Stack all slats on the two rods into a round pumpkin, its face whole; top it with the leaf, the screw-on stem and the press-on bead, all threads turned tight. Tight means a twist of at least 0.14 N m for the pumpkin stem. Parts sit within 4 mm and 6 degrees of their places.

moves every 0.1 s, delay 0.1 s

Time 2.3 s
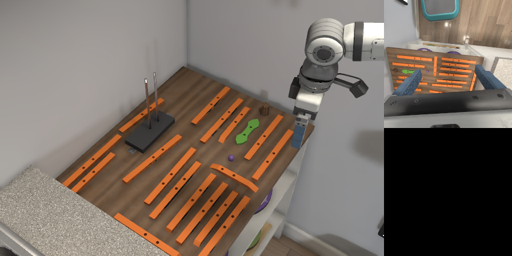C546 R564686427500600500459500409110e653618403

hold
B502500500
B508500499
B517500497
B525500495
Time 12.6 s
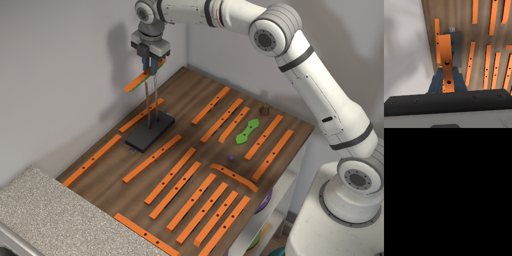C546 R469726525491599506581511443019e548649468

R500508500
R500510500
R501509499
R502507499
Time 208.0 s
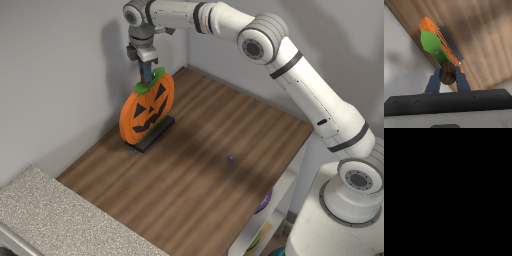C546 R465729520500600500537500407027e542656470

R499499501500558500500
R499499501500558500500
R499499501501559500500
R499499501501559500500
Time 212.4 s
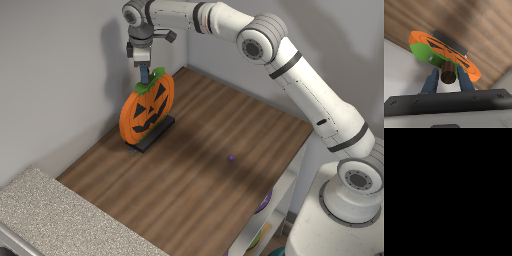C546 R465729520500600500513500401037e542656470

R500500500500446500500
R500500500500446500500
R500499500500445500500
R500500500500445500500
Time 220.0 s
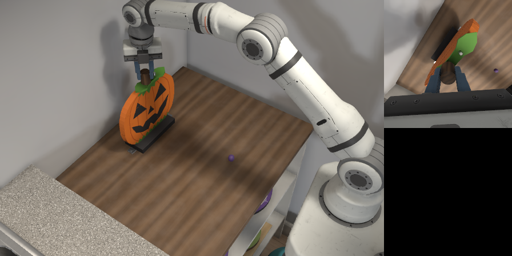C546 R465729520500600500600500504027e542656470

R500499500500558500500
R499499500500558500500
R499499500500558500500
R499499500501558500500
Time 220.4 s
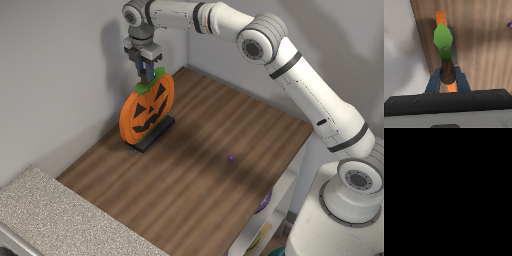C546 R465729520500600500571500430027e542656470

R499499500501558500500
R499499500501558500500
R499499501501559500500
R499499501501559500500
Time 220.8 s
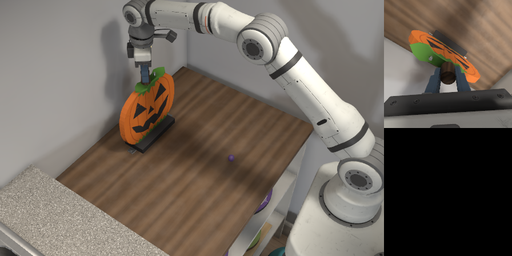C546 R466729520500600500496500400027e542656470

R499499501501558500500
R499499501501558500500
R499499501501558500500
R499499501501558500500
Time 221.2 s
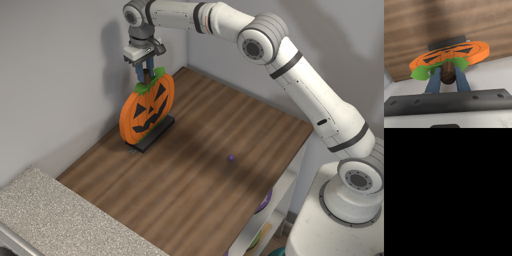C546 R465729520500600500423500436027e542656470

R499499501501558499500
R499499501501558499500
R500499501501558500500
R500499501500559500500
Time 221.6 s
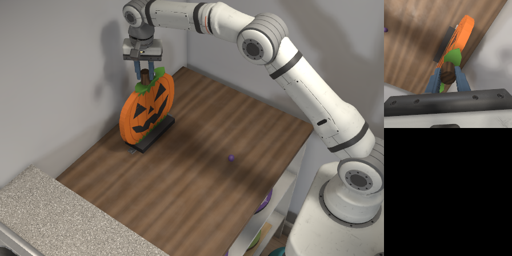C546 R465729520500600500401500515027e542656470

R500499501500559500500
R500499501501558499500
R500499501500559499500
R500499501500559500500
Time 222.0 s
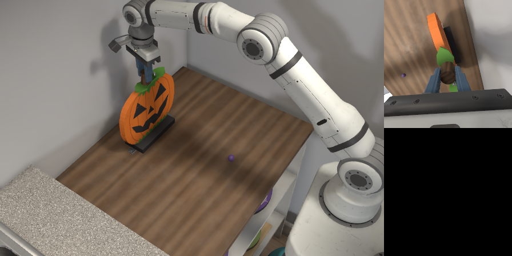C546 R465729520500600500444500583027e542656470

R499500501500556500500
R500500501500537500500
hold
hold
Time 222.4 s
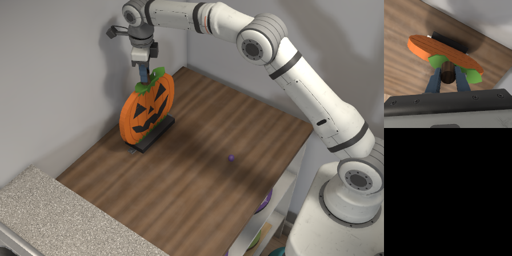C546 R465729520500600500512500599026e542656470

hold
R500500501500502500512
hold
hold
hold
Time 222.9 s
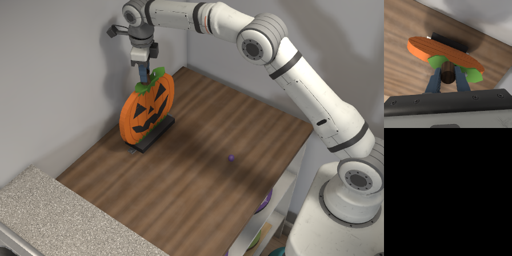C546 R465729520500600500514500599026e542656470

hold
hold
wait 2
R500485499500500500497
R503472498
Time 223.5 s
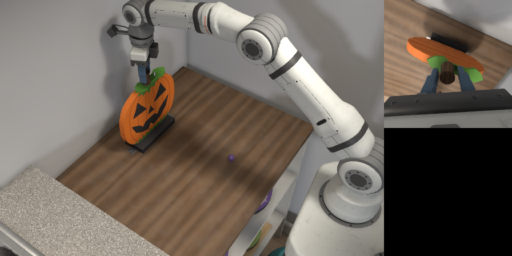C546 R465729521500600500515500599038e542656470

R515472493500498500500
R529484487500496500500
R539503483500494500500
R543520481500491500500
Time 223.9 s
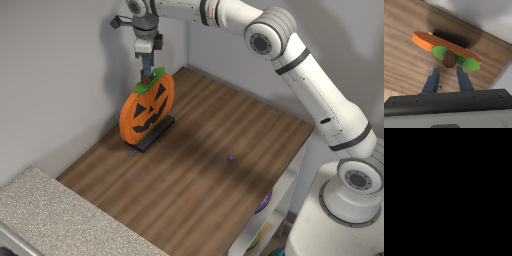C546 R471720518500600500512500599035e548649467

R542531481500489500500
R541533481500489500500
R540534482500489499500
R540536482500488499500
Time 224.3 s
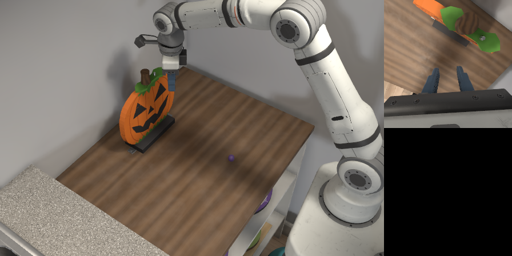C546 R486729511499600500500500600035e559637460

R538537483500488500500
R538537483500489500500
R537538483500489500500
R536539483499489500500
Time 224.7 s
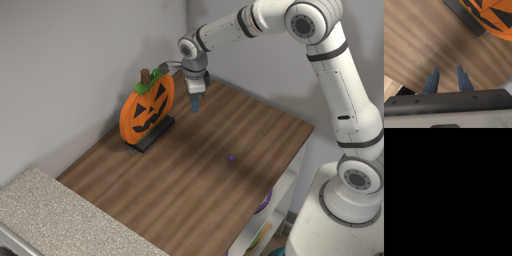C546 R505746503500600500481500598035e565633458

R536540484499489500500
R536540485500489499500
R534540485500489499500
R531539485500491500500
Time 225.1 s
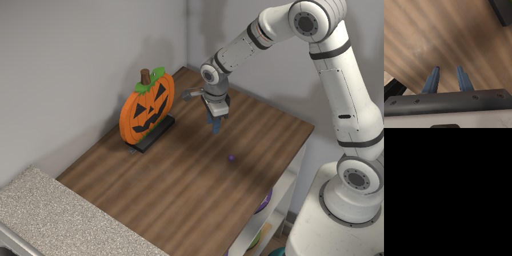C546 R520763497500600500466500594035e567633459

R527536488500494500500
R522532490500496500500
R515525493
R509519496
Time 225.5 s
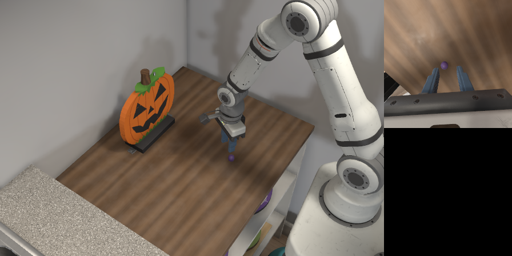C546 R531778492500600500456500590035e563636464

R504510499
hold
hold
hold
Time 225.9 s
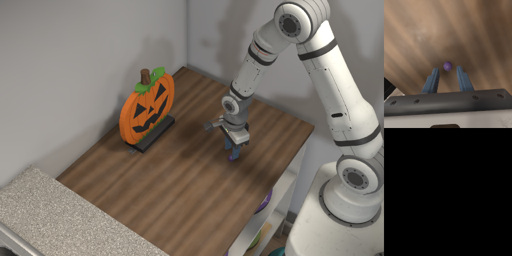C546 R534783491500600500456500590035e561639467

R500508500
R500516500
R500518500
R500514500
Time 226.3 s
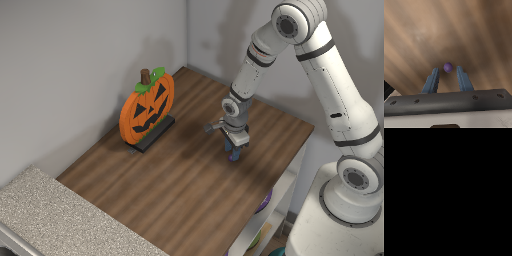C546 R534786491500600500456500590035e559641468

R500509500
R500505500500500500477
R500502500
R500501500
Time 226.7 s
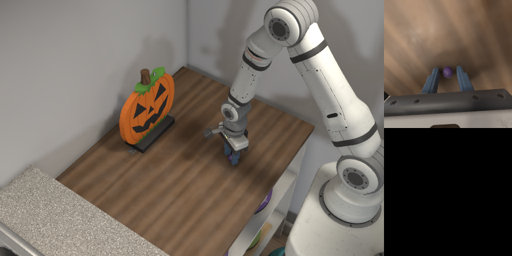C546 R534791491500600500456500590034e557644471

hold
hold
hold
R498487501
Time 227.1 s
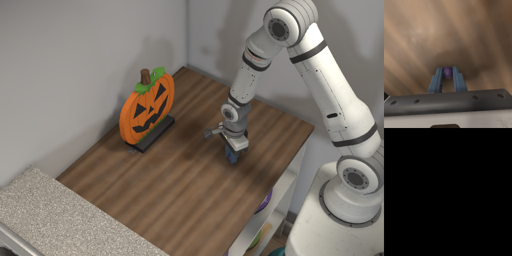C546 R534791491500600500456500590019e556644471

R495473504500499500490
R487462509500498500500
R478459514500496500500
R471459518500493500500
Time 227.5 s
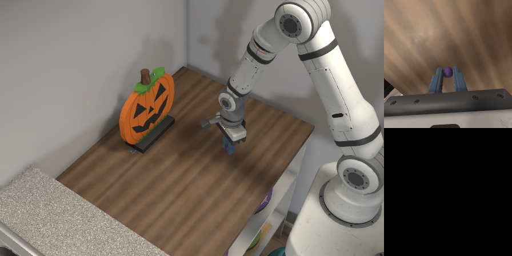C546 R530779493500600500454500589019e561639466

R469460519500492500500
R468461520500491500500
R467463521500491500500
R466463521500491500500
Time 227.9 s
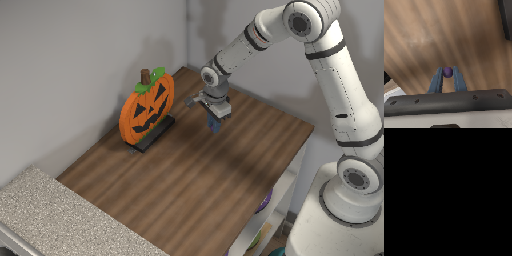C546 R517763501500600500444500583019e565635462

R466463521500491500500
R466464522500491500500
R466465522500491500500
R465465522500491500500
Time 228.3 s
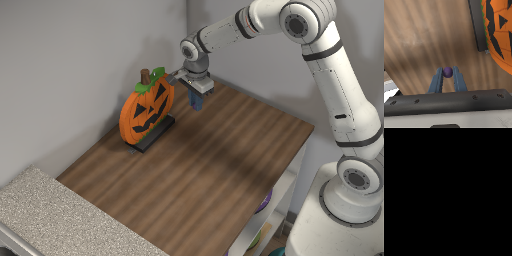C546 R502747510500600500433500575019e563636462

R465465522500491500500
R465467523500491501500
R464468523500491501500
R463469523500492500500
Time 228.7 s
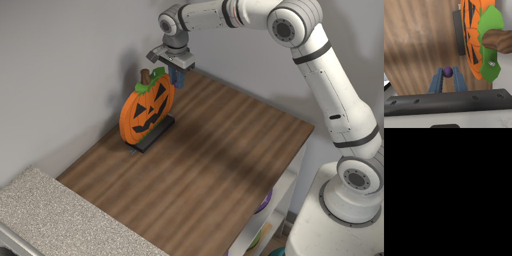C546 R488733519500600500424500565019e557641465

R464473522500493500500
R469484520501495500500
R476496516501497501500
R486508509
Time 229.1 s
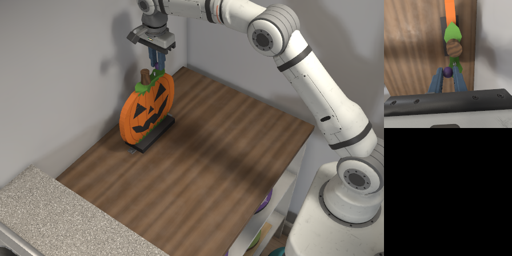C546 R474724528501600500419500558019e548651471

R496515503
R500511500500500500500
R501504500
R500500500
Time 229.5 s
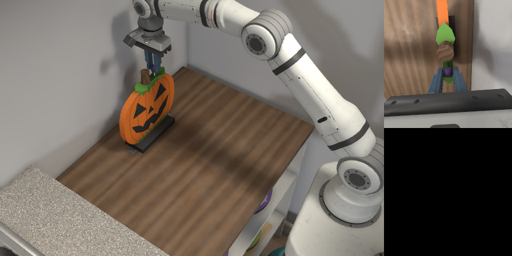C546 R471728529500600500418500558019e545656474

hold
hold
hold
R500503500
R501505500
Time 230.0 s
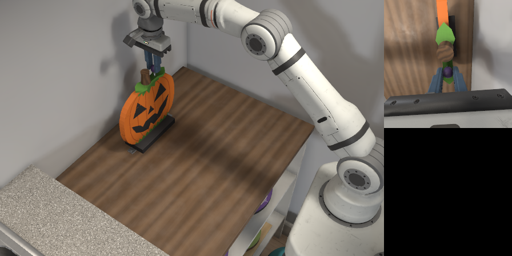C546 R471728529500600500418500558019e545656474

R501506500
R501504500
R500504500
R500504500
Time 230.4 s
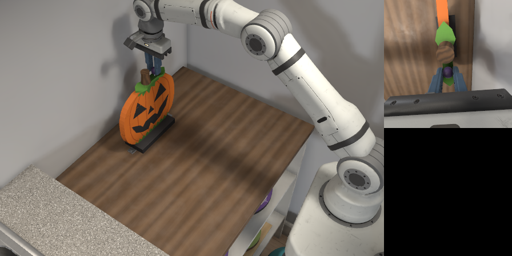C546 R471730529500600500418500558019e545656474

hold
hold
hold
R500501500
R500503500500500500510
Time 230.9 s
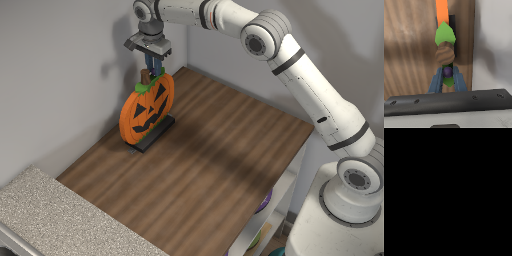C546 R471731529500600500418500558019e545656474

R500503500500500500508
hold
hold
R500498500
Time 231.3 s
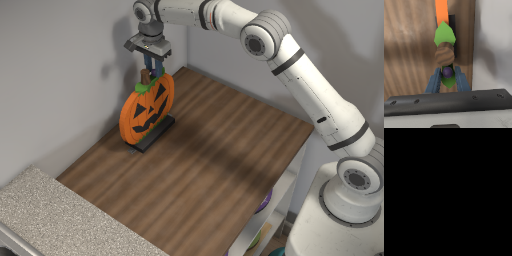C546 R471732529500600500418500558027e544657474

R500490500
R501482500
R501485500
hold
